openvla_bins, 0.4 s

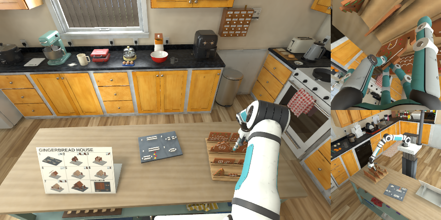R 547 212 1032, 42 68 60, 5 -67 74, 3, tips 0 -8 146, 100 -32 140, 6 8 147, -6 8 146, -94 -30 143. Base. Camera 1877, 0 -73 -68

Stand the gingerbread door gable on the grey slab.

76 118 85 117 121 127 27 128 128 128 128 128 128 129 128 128 128 128 128 131 129 130 128 128 128
